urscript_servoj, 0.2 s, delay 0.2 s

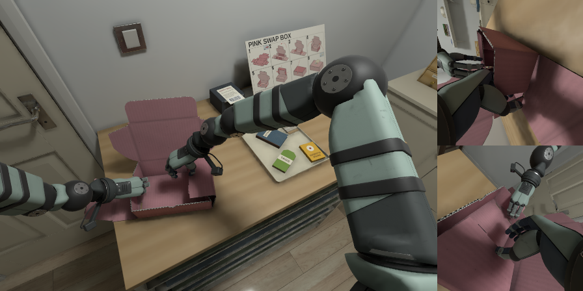R joints 119 13 35 95 0 -16 -81, 510 -4 87, 10 -1 -99, 13 99 0, 33, tips 14 17 105, 17 63 105, 3 64 106, -11 63 102. L joints 118 12 -4 104 -43 6 -117, 526 143 34, 58 -2 -81, 7 100 2, 17, tips 10 -20 104, 18 -50 106, 3 -50 105, -10 -51 102. Torso joints 765. Base. Head -14 49. Camera 129 -17 636, 64 -16 -75, -25 -97 0
servoj([2.0772, 0.2294, 0.6026, 1.6610, 0.0087, -0.2874, -1.4210]) # right
rq_move(150) # right
set_thumb([0.014, 0.017, 0.105]) # right
set_index([0.017, 0.063, 0.105]) # right
set_middle([0.003, 0.064, 0.106]) # right
set_ring([-0.011, 0.063, 0.102]) # right
servoj([2.0636, 0.2117, -0.0758, 1.8194, -0.7432, 0.1071, -2.0441]) # left
rq_move(201) # left
set_thumb([0.010, -0.020, 0.104]) # left
set_index([0.018, -0.050, 0.106]) # left
set_middle([0.003, -0.050, 0.105]) # left
set_ring([-0.010, -0.051, 0.102]) # left
set_torso([0.765])
set_base([0.000, 0.000, 0.0000])
set_head([-0.2500, 0.8502])

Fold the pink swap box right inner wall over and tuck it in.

servoj([2.0399, 0.1907, 0.6045, 1.6086, 0.0017, -0.2783, -1.4155]) # right
rq_move(141) # right
set_thumb([0.012, 0.014, 0.105]) # right
set_index([0.017, 0.064, 0.105]) # right
set_middle([0.003, 0.064, 0.105]) # right
set_ring([-0.011, 0.064, 0.102]) # right
servoj([2.0948, 0.2001, -0.0748, 1.7708, -0.7077, -0.0215, -1.8996]) # left
rq_move(106) # left
set_thumb([0.012, -0.008, 0.104]) # left
set_index([0.018, -0.068, 0.106]) # left
set_middle([0.003, -0.068, 0.105]) # left
set_ring([-0.010, -0.067, 0.102]) # left
set_base([0.000, 0.000, -0.0001])
set_head([-0.2486, 0.8502])
